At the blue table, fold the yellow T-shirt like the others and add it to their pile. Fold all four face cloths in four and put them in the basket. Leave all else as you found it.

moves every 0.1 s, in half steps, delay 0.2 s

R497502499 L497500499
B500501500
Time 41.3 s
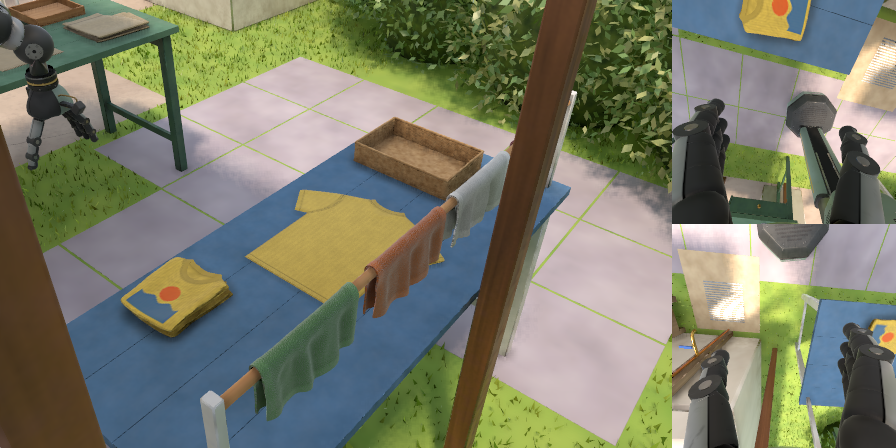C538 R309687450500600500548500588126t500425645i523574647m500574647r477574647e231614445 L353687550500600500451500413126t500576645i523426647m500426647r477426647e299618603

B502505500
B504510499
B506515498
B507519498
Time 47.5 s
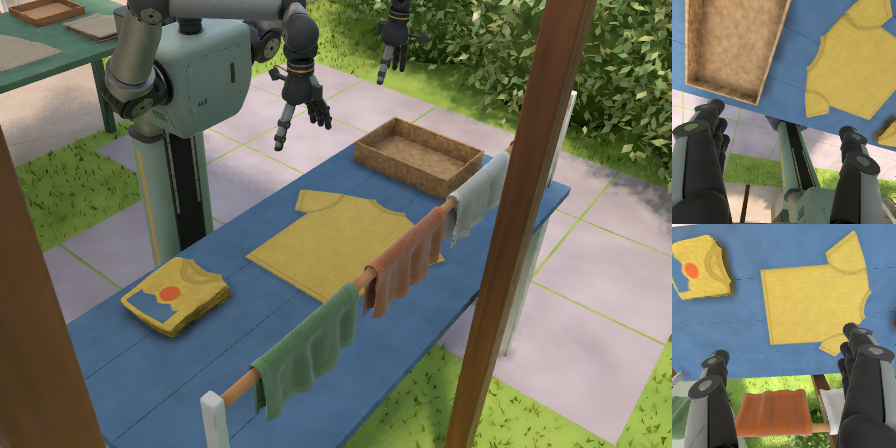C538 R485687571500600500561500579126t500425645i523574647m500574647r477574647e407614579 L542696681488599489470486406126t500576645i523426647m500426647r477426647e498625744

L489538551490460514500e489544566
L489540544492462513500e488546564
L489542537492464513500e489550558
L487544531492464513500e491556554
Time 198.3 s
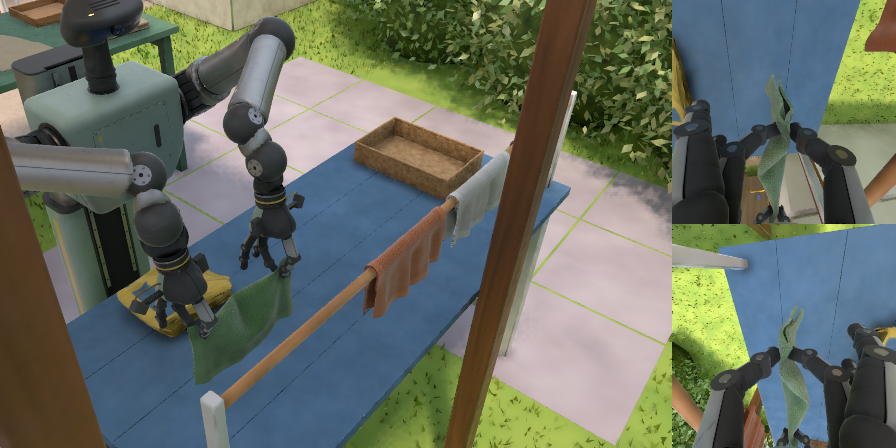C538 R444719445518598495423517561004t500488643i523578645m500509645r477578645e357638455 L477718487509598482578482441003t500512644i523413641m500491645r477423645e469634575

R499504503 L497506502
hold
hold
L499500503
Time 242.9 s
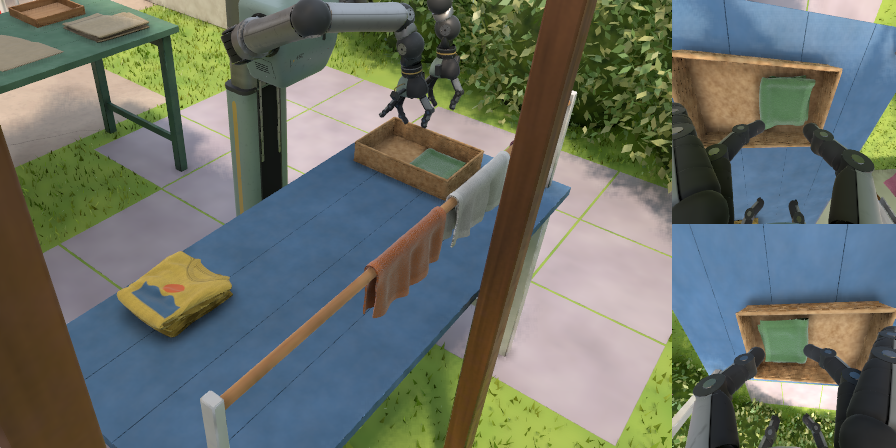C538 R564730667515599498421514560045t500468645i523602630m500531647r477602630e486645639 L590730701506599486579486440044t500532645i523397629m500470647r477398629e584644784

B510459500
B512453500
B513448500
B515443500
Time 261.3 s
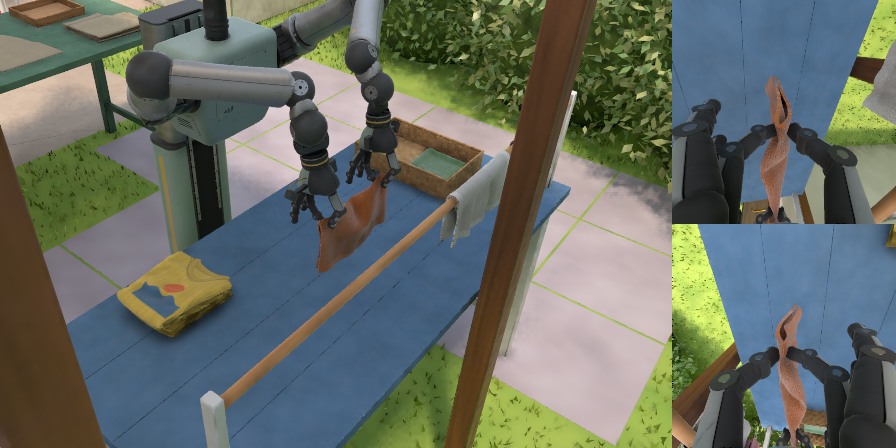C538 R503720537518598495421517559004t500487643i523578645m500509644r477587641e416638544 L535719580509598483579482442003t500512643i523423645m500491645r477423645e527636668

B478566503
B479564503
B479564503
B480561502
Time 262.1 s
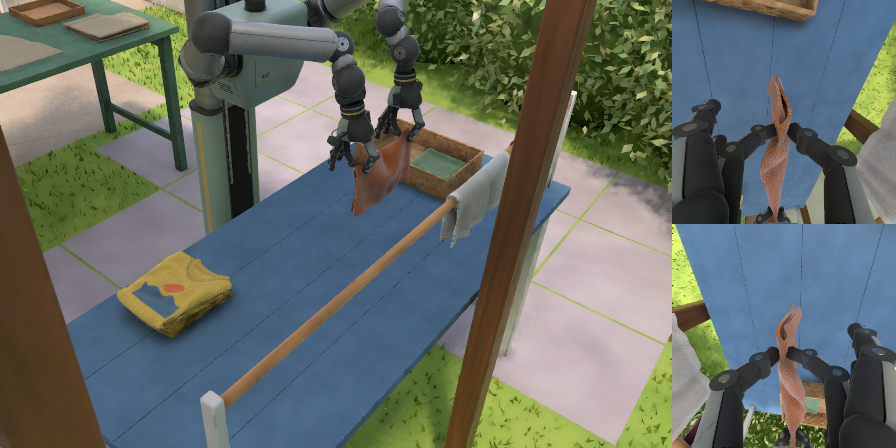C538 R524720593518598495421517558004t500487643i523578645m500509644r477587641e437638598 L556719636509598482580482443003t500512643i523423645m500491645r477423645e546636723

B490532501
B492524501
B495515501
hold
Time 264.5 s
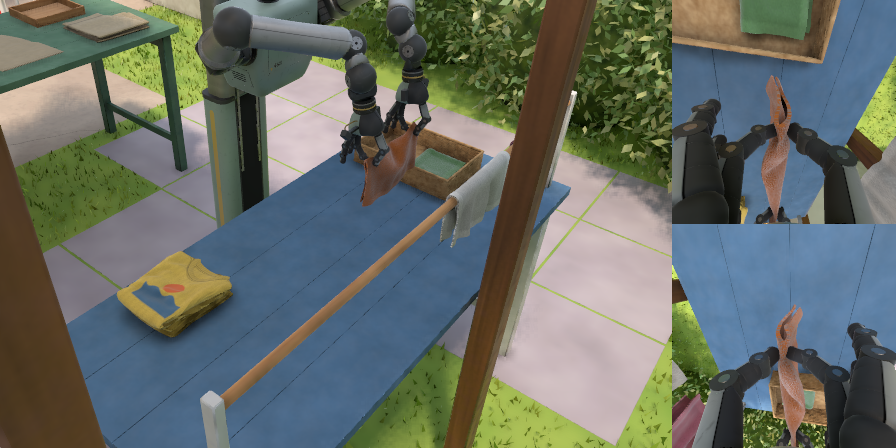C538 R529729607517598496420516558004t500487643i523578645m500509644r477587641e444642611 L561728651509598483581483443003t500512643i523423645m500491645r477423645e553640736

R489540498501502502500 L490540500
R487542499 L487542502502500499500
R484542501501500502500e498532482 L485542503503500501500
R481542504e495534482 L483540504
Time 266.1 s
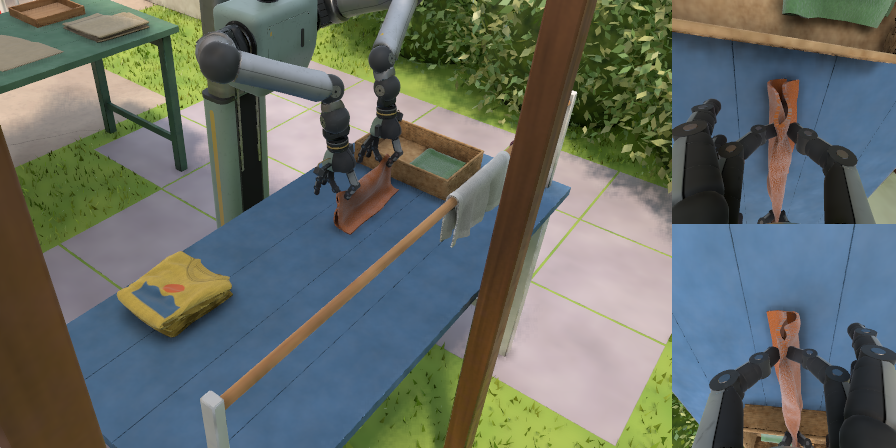C538 R510760614513599498420511559004t500487643i523578645m500509645r477587641e435659601 L543759659505599488580489441003t500512643i523423645m500491645r477423645e558654731

R469528522e482532488 L470528523501500502500
R469528522501500502500 L471528522
R470528520 L471530522503500501500
R473528521501502502500 L471528522
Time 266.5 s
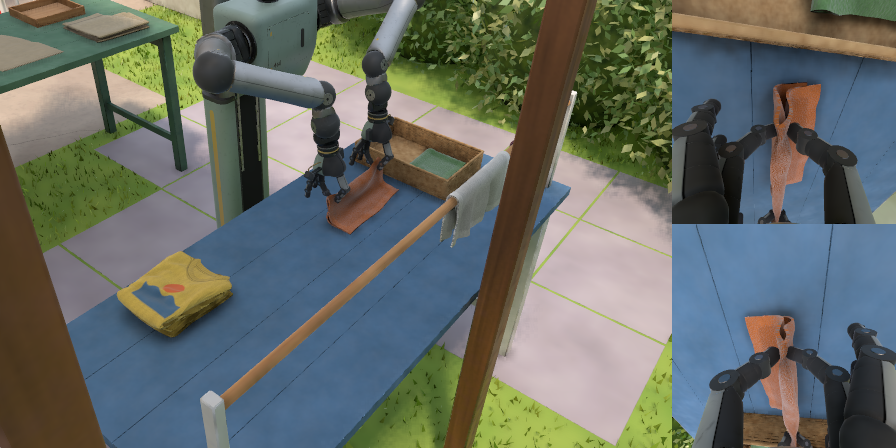C538 R503766619512599499420510559004t500487643i523578645m500509645r477587641e431664599 L537765663504599489580490441003t500512643i523423645m500491645r477423645e559657731

R475530520501502502500 L475528520501500502500
R476528519501500502500e497524495 L476528519502502503500
R480524516501500502500e490530492 L480526516
R481524515e494526495 L483524514
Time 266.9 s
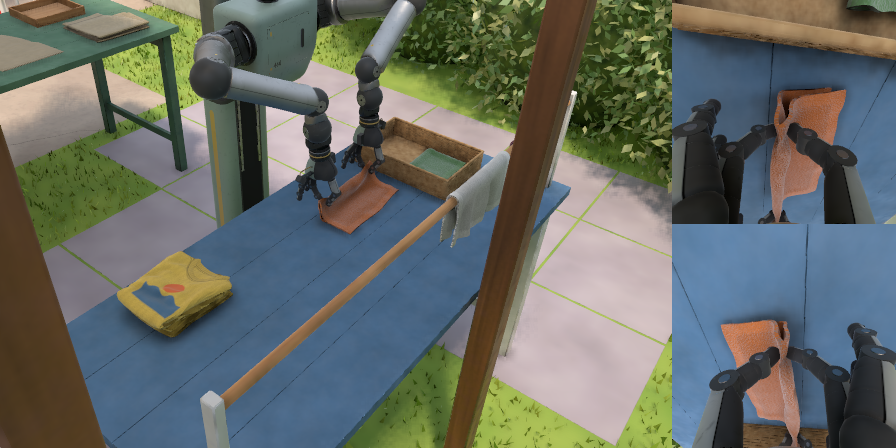C538 R498772623510599499421509560004t500487643i523578645m500509645r477587641e430668598 L531771667503599490580492440003t500512643i523423645m500491645r477423645e560661729

R484522511 L485520513
R486520512 L486518512
R488518511499500503500 L488516508501500502500
R491514508 L488516508
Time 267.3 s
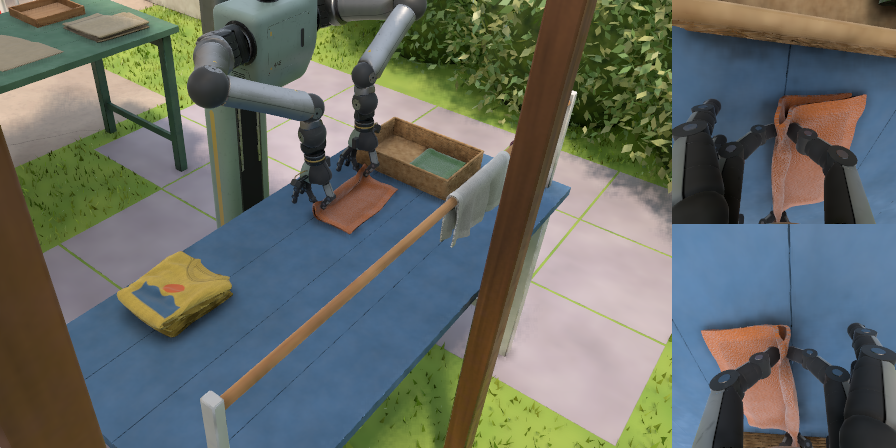C538 R494777625510600500421508560004t500487643i523578645m500509645r477587641e428672597 L528776670503600491580492440003t500512643i523423645m500491645r477423645e560663728

R495512506 L493514507
R493510505 L495510506
R495506503m500491497 L495506503
R498504504
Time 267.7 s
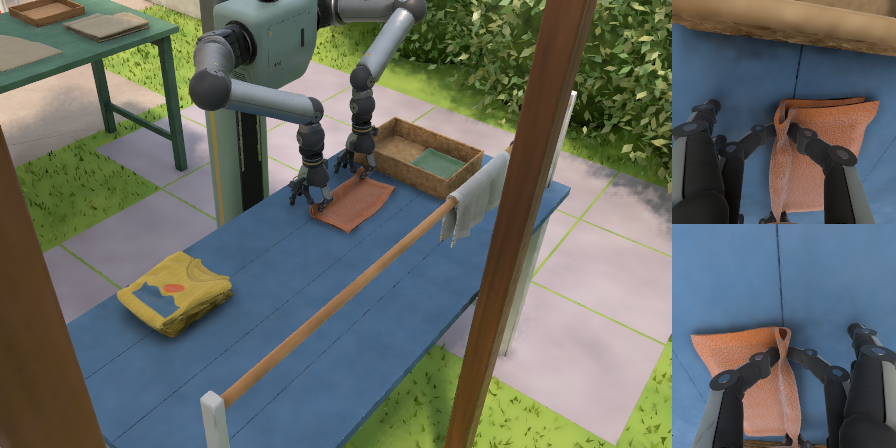C538 R493779626509600500420507560004t500487643i523578645m500509645r477587641e429674597 L527778671502600491580493440003t500512643i523423645m500491645r477423645e560665728

Rt500506498
L499502503
hold
R498500501m500491496
hold
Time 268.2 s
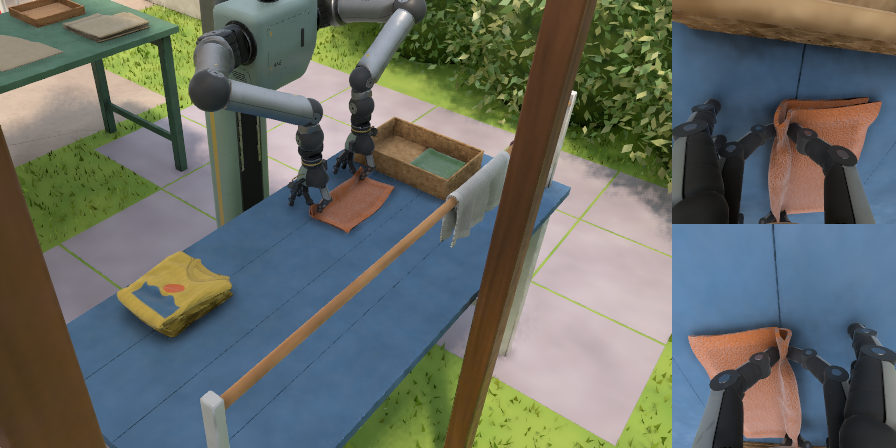C538 R493780626509600500420507560004t500487644i523578645m500509645r477587641e429674597 L526779671502600491580493440003t500512643i523423645m500491645r477423645e560666727

R497502502 L498500504
R496502505501500502500 L496502505r500499500
R495502506t500504499i500506497m500494498r500504497 L495502506501500502500t500497499i500493497m500506498r500493497
R495500506501500502500t500500501i500516491m500501500r500507495 L493502505t500502501i500484491m500499500r500486492
R493500505t500496501i500519489m500507501r500513490 L495500503501500502500t500506502i500477485m500494502r500483490
R495500503501500502500t500497501i500517489m500506501r500513490 L493500505t500505501r500484489
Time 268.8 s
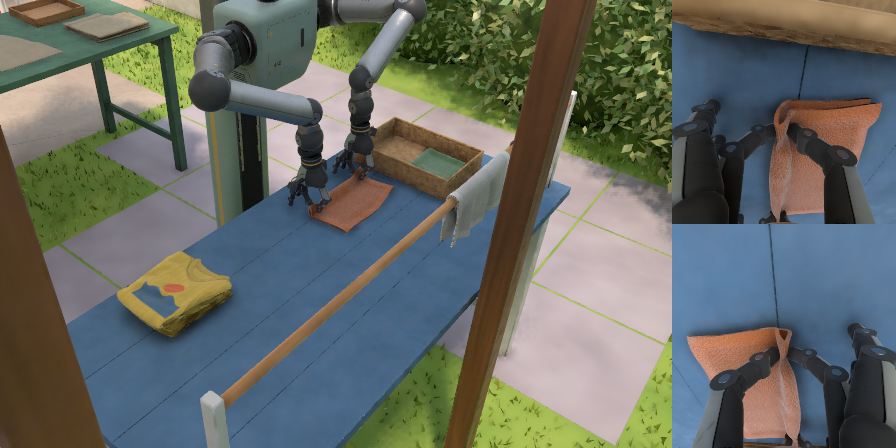C538 R492780627508600500420506560005t500487644i523580644m500509645r477589640e429674597 L526779672502600492580494440004t500512643i523419644m500490645r477419644e560666728

R496502505t500493501i500511491m500509501 L496502505501500502500t500508501i500488491m500491501r500486490
R495502506501500502500t500497501i500506494m500503501 L496502505t500503500m500497500
R493502507501500502500t500495500i500504496m500504500 L495502506501500502500t500504500m500496500
R490500507501500502500t500498500m500501500 L488500508501500502500t500502500m500499500
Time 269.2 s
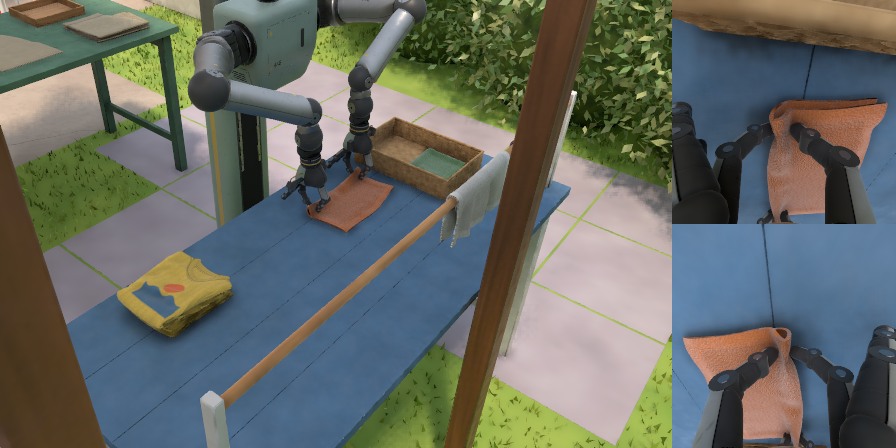C538 R491780628507600501420505560016t500483645i523599632m500517646r477602630e429674597 L525779672500600493580495440017t500518645i523398630m500483647r477400632e560666728

R488500508501500502500t500495500i500504496m500504500 L488500508501500502500t500505500m500496500
R490500510501500502500t500499500m500501500 L490502510502500503500t500502500m500498500
R490502510502500503500t500496500m500504500 L490502510t500504500m500495500
R491502508t500499500m500501500 L490502510501500502500t500501500m500498500e496494498
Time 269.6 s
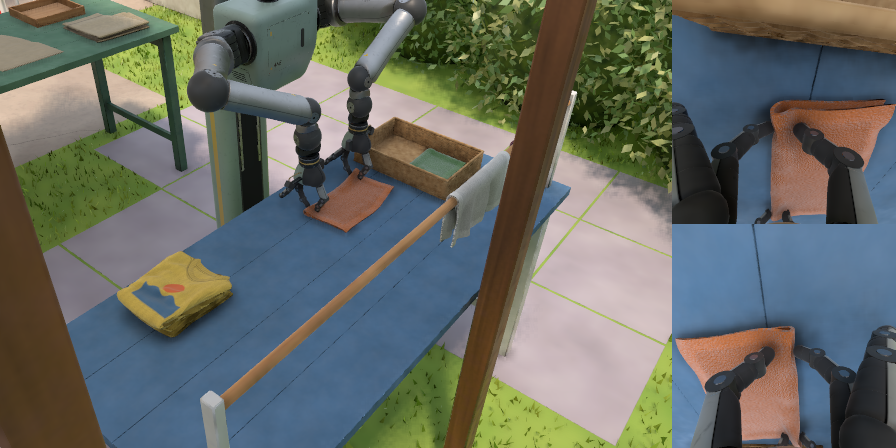C538 R489780629505600502420503560023t500479645i523599633m500520647r477602629e428674597 L523779674499600494580497440023t500521645i523397629m500481647r477397629e560666728

R491502508501500502500t500496500m500504500 L490502510501500502500t500505500m500496500
R488500508501500502500t500493500i500504496m500507500 L491500508501500502500t500507500m500493500
Rt500492500m500507500 L493500505501500502500t500507500
hold
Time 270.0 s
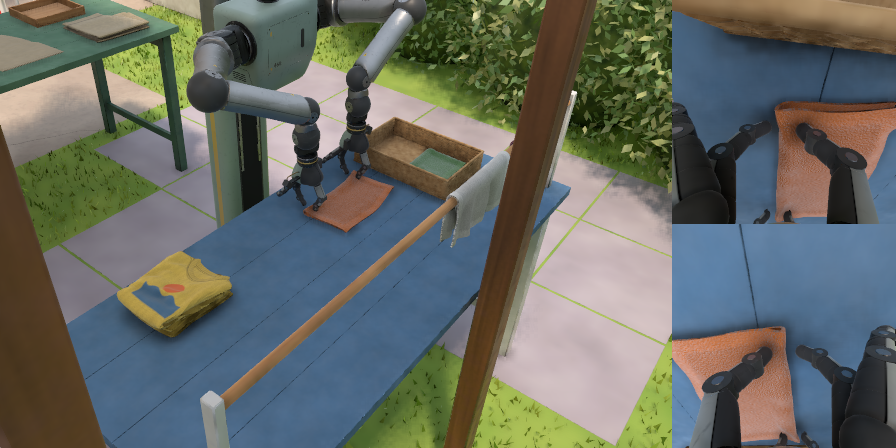C538 R487780631504600504420501560028t500476645i523598633m500522647r477602629e427675597 L521779675497600495580499440030t500525645i523397629m500477647r477397629e560666728

Ri500507494
hold
Ri500504496
hold
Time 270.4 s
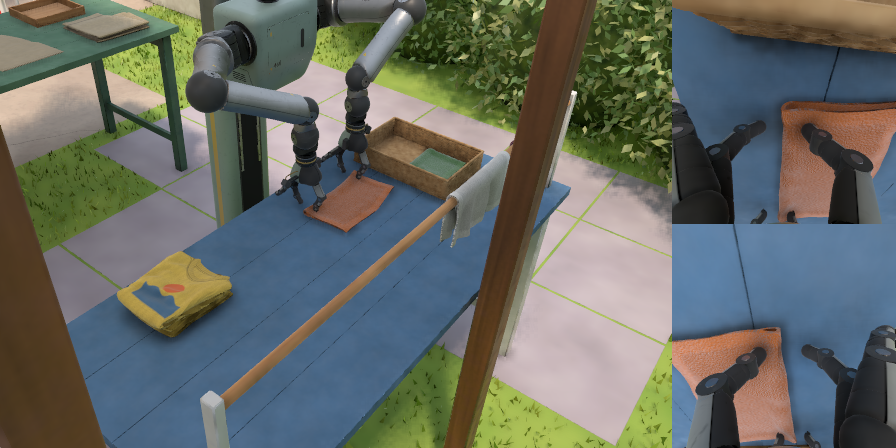C538 R487780631503600504420500560041t500470645i523600632m500528647r477602629e427675597 L520779676497600496580500440041t500530645i523397629m500471647r477397629e560666727

R499500503
R501500504i500504497
Ri500504496
hold
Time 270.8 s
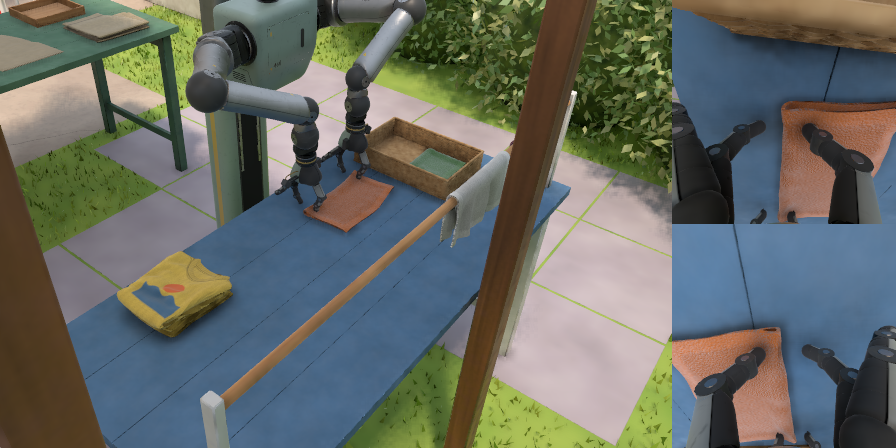C538 R487780631503600504420500560042t500469645i523599633m500528647r477602629e427674597 L520779676497600496580500440042t500530645i523397629m500471647r477397629e560666727

Ri500501499
hold
Rt500497500m500503500 L499500503t500503500m500497500
R498498501500498500500 L499498503500498500500
R498494501500494500500m500503500 L499496503500494500500t500503500
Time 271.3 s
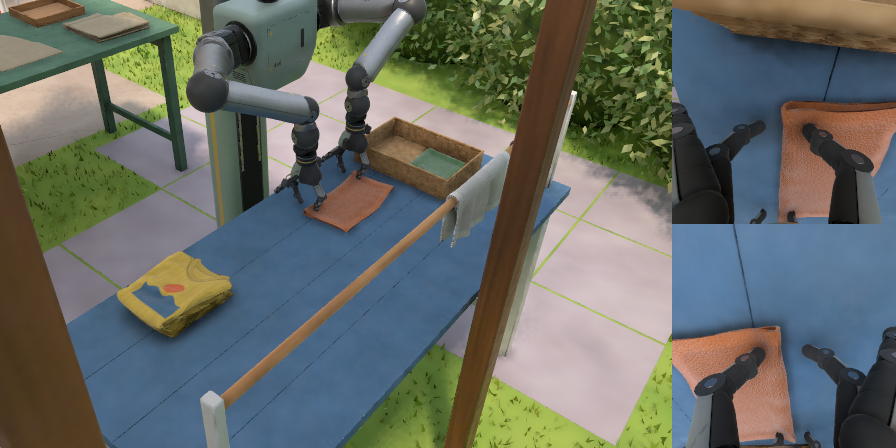C538 R487780631503600504420500560042t500469645i523603629m500529647r477602629e428674597 L520779676497600496580500440042t500531645i523397629m500471647r477397629e560666728

R499488503500490500500t500498500m500503500 L499492503500492500500t500503500m500498500
R501482502501488502500 L499488503500488500500m500498500
R500478500501484502500 L501484504498484501500
R502474499500480500500 L501482504498480501500
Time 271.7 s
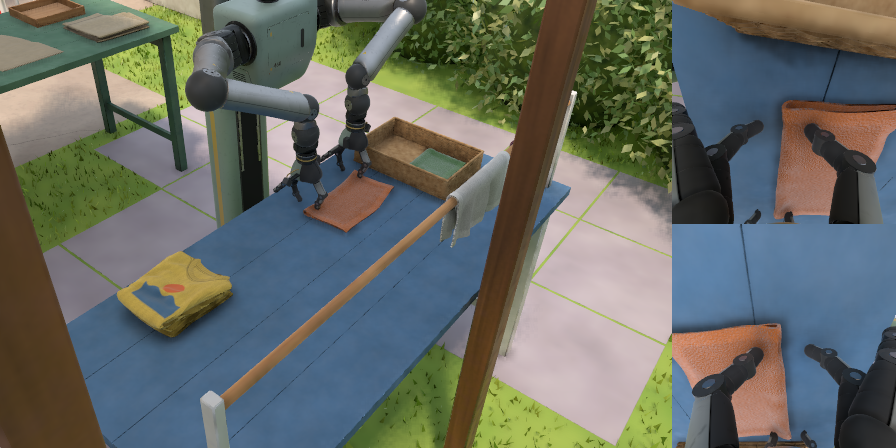C538 R487777631503600505416500555048t500466645i523603629m500532647r477602629e427673597 L520777676497600496583500445048t500534645i523397629m500468647r477397629e560665728

R506468498500476500500e503476505 L498478504498476501500
R511464498499472503500e511472505 L497472502498472501500
R517460493499468503500e515472507 L499468503497468499500
R523460491501466502500e518472509 L498466501499466498500
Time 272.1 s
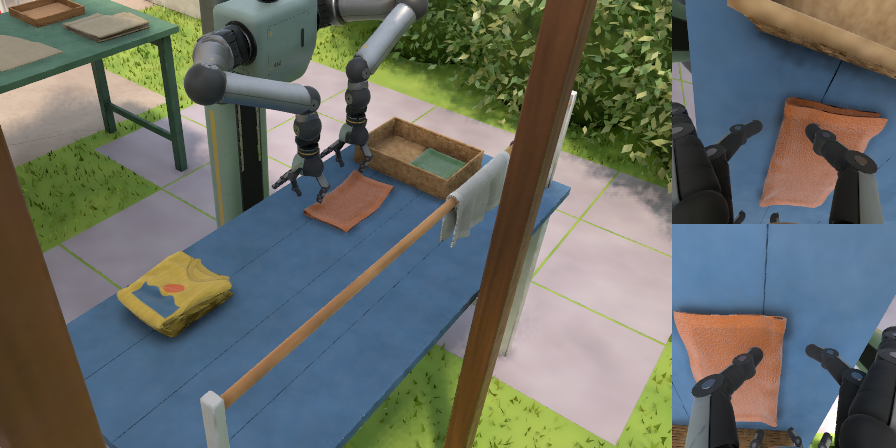C538 R488770631501600505408499539049t500466645i523603629m500533647r477603629e427668598 L520771676497600494592500461050t500534645i523397629m500467647r477397629e562663731

R528462491501464502500 L496466498498464501500
R531466488501464502500 L494466495498464501500
R538470488501464502500 L494466492498464501500
R541476489501464502500 L493470486498464501500
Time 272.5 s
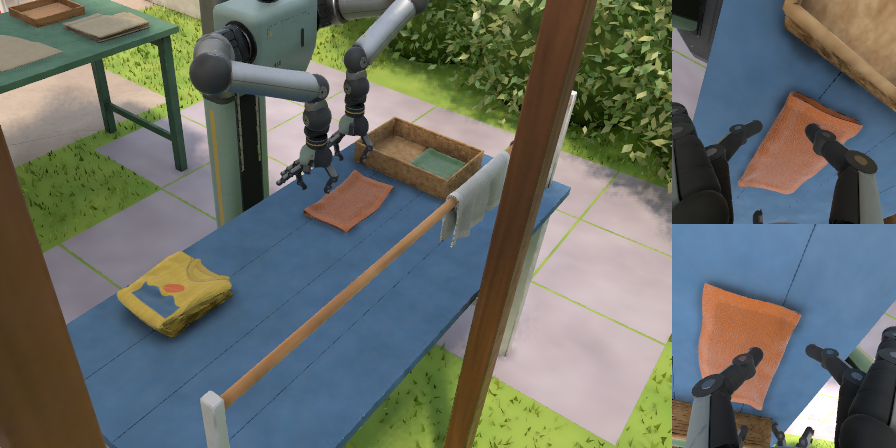C538 R494762628498600506401497513049t500466645i523603629m500533647r477603629e432663600 L519764675499600492599500487050t500534645i523397629m500467647r477397629e562660733

R544480489501464502500 L490476478498462501500
R548484492501462502500 L486482473498464501500
R550488495501462502500 L484488470498464501500
R550494499500464500500 L483496468498464501500e480502470
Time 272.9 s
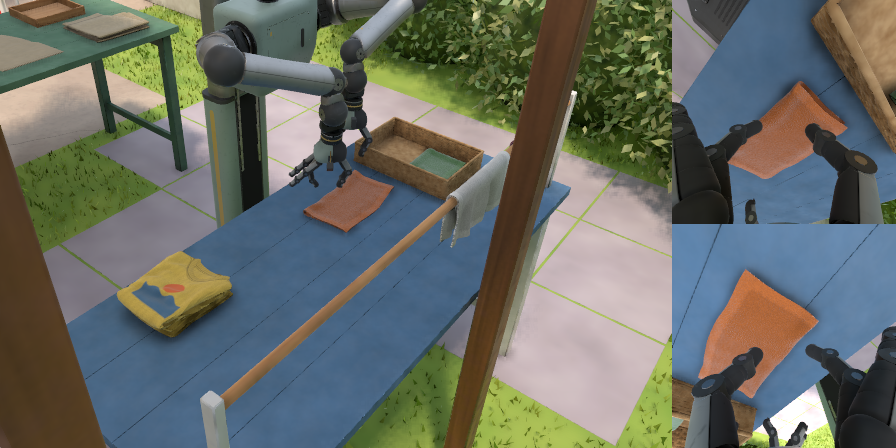C538 R504757625495600507401496485049t500466645i523603629m500533647r477603629e441659602 L518758671500600490599501514050t500534645i523397629m500467647r477397629e560658731

R550498502500464500500 L485502467497464499500e478504469
R549502505501464502500 L485504467497464499500e480508470
R550508509501464502500 L483506468498462501500e480510470
R547512516500464500500 L484508470498464501500
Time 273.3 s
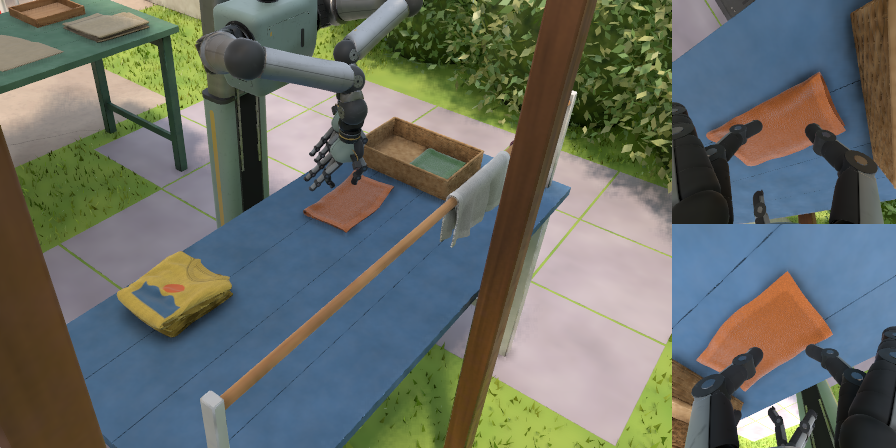C538 R515756625492600506409495458049t500466645i523603629m500533647r477603629e453657607 L514757663503599489591502541050t500534645i523397629m500467647r477397629e555659724

R542514519500464500500 L484510470497466499500
R536514521501466502500 L485510471496468501500
R531514525501470502500e545498530 L487510475496470501500
R526514523500476500500 L491510480498474501500
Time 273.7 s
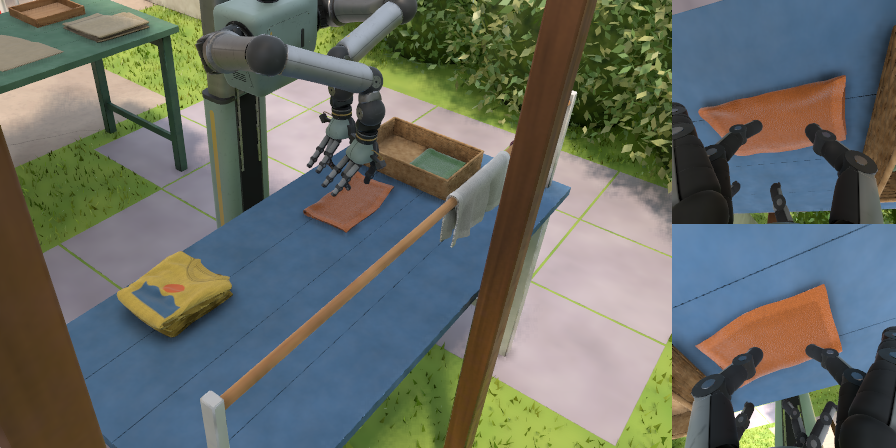C538 R524759628490599504424495436049t500466645i523603629m500533647r477603629e465657613 L511759656505599489577504564050t500534645i523397629m500467647r477397629e550662718

R519514521500480500500 L489510484500478500500
R514512517500482500500 L491508487499482498500
R512508514500486500500 L493506490497486499500
R508506512500490500500 L495504493498490501500
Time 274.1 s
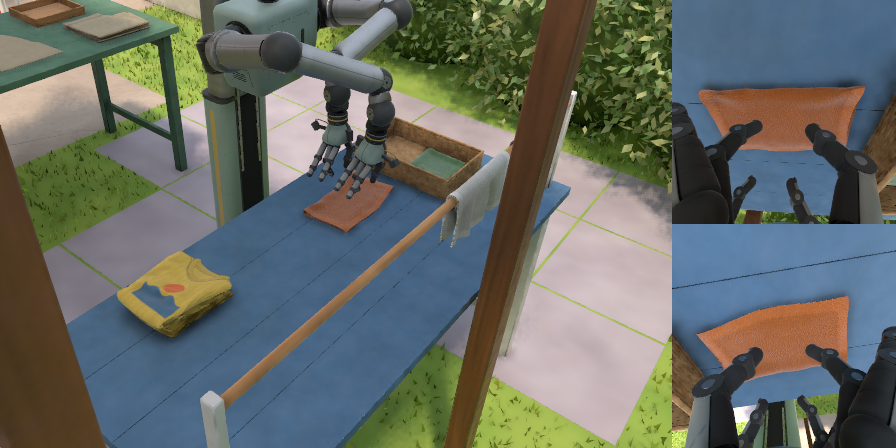C538 R529762632488599503436495424049t500466645i523603629m500533647r477603629e472657618 L509761652506599489565504576050t500534645i523397629m500467647r477397629e547665714

R504506509500494500500 L497502495500494500500
hold
R498502501499498498500 L498502501
hold
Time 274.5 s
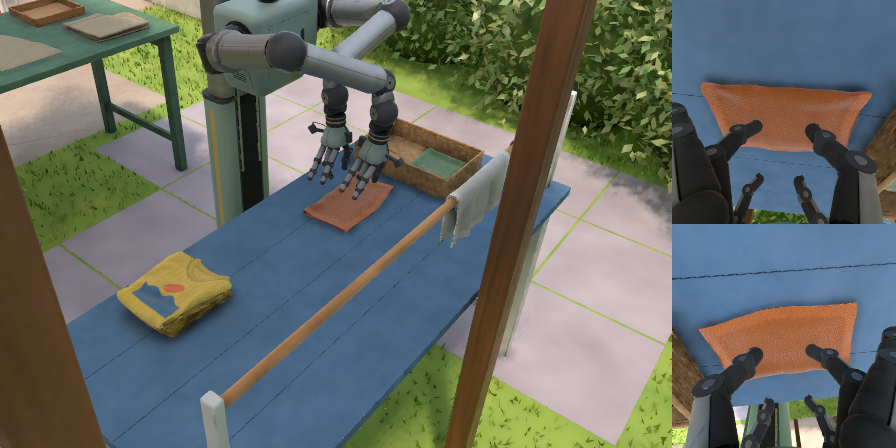C538 R531763634488599502440495420049t500466645i523603629m500533647r477603629e474658619 L508761651507599489561505579050t500534645i523397629m500467647r477397629e546666712

R499500503500500500500
hold
hold
R498504501 L498504501
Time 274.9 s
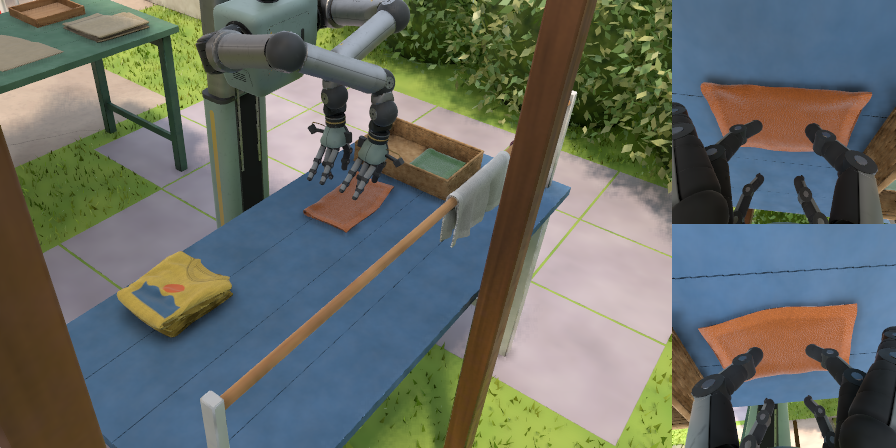C538 R531763634489599502440495420049t500466645i523603629m500533647r477603629e473658619 L508762651507599489561505579050t500534645i523397629m500467647r477397629e546666713

R498508501 L498508501
R499516503 L498516501
R499524503 L498524501
R499532503 L498530501
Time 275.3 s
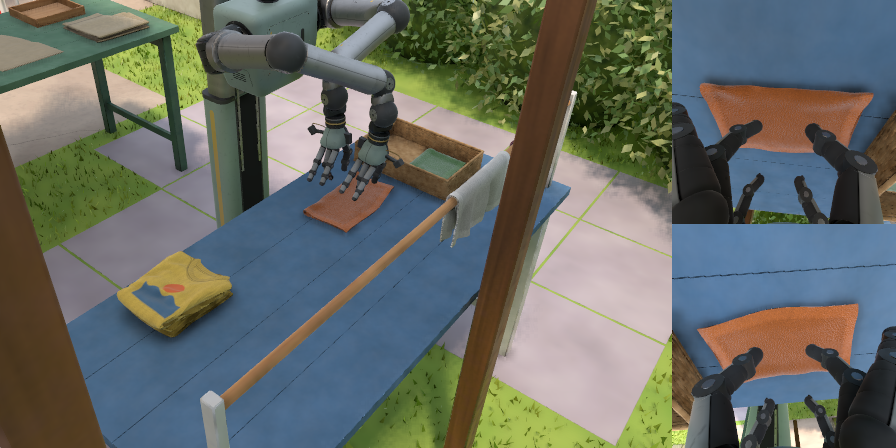C538 R531764634489599502440495420049t500466645i523603629m500533647r477603629e474659619 L508763651507599489561505579050t500534645i523397629m500467647r477397629e546667712

R499534503 L497534499
R499536503 L497536499
R499536503 L497536499
R501536504 L497536499
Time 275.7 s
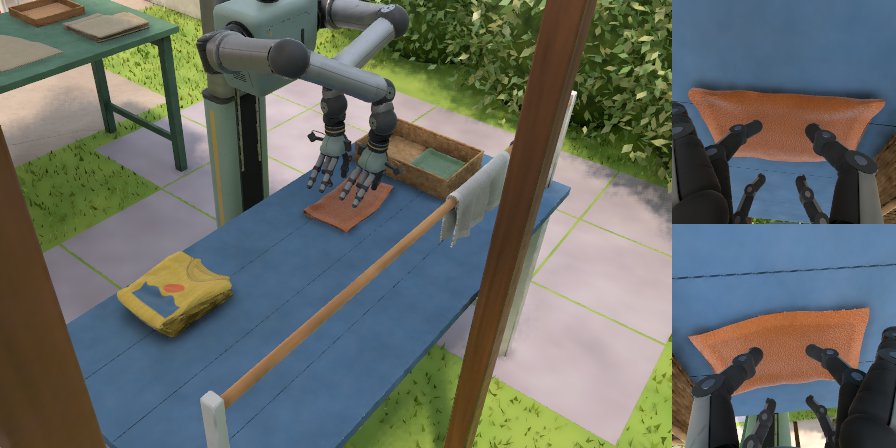C538 R531771634488599502440495420049t500466645i523603629m500533647r477603629e476663619 L508770650507599489561505579050t500534645i523397629m500467647r477397629e546672711

R499536506 L497536499
R498532504 L498530501e497514495
R499528503 L498526501e498510497
R499518503 L498518501
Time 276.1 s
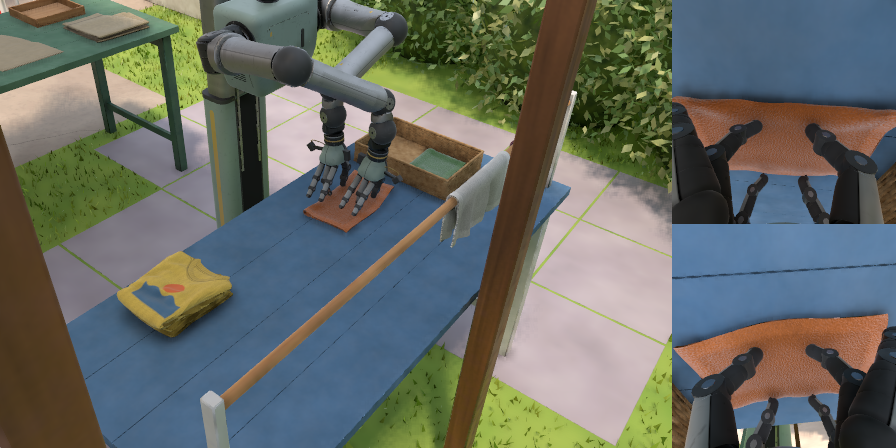C538 R531779635488599502440495420049t500466645i523603629m500533647r477603629e477668619 L508777650507599489561505579050t500534645i523397629m500467647r477397629e545676709

R499512503 L498512501
Rt500499500
hold
Rt500498500
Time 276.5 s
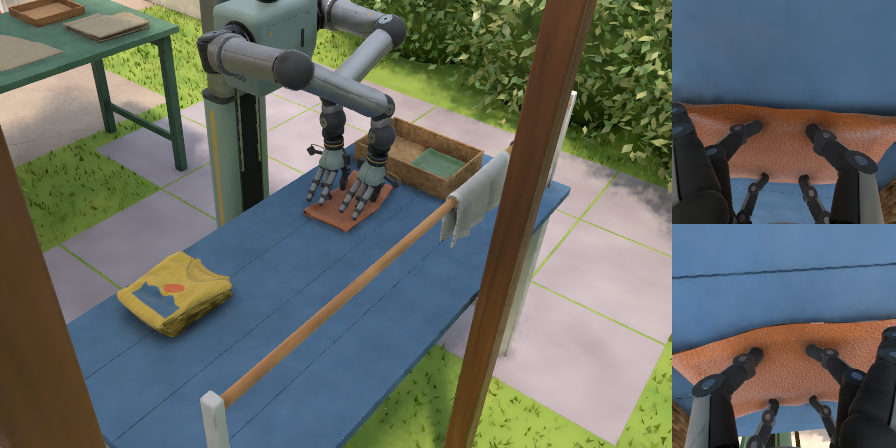C538 R531781635489599502440495420049t500467645i523603629m500533647r477603629e478669619 L508780650507599489561504579050t500534645i523397629m500467647r477397629e544677709

hold
R498504501t500501500m500498500 Lt500499501m500502500
Rt500503500i500499501m500495499 Lt500497500m500505499
Rt500508499i500495504m500487498r500497502 Lt500492499i500503502m500513497r500503503
Rt500513497i500494505m500481495r500494505 Lt500486497i500506505m500520495r500507506
Rt500514497i500494505m500482495r500494505 Lt500486497i500506505m500518495
Ri500494505m500489497r500494505 Lt500489498i500506505m500512498r500507505
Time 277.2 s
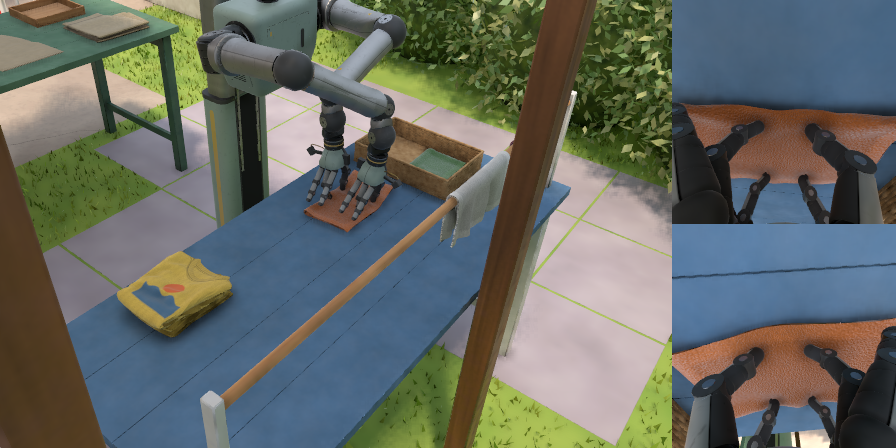C538 R531781635489599502440495420039t500470644i523600631m500526646r477601631e478670619 L508780650507599489561504579040t500532644i523399631m500474645r477398630e544677709

Rt500505500i500494504m500497501r500495504 Li500505504m500504500r500505504
Rt500500501i500498501m500503502r500499501 Lt500498501i500502501m500498502r500501501
Rt500494502i500505496m500509503r500505496 Lt500504502i500495496m500491503r500495496
Rt500491502i500510492m500512503r500508493 Lt500507502i500492493m500487503r500494495
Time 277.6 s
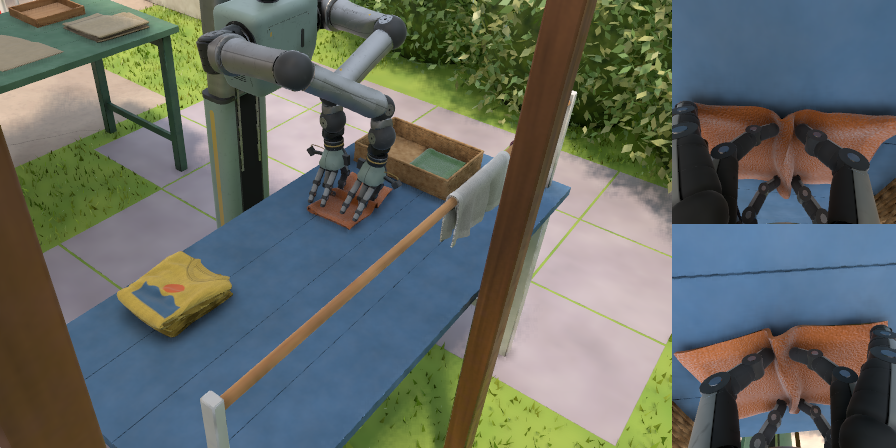C538 R531782635489599502440495420016t500480642i523593637m500514643r477594636e478670619 L508780650507599489561505579017t500521642i523406636m500487643r477406636e544677709

Rt500491502m500512503 Lt500508502i500492494m500487503r500493494
Rt500492502m500510502 Lt500508502m500489502r500493494
Rt500493502m500507502 Lt500508502m500492502r500496496
Rt500494502m500505501r500501499 Lt500507502r500498498
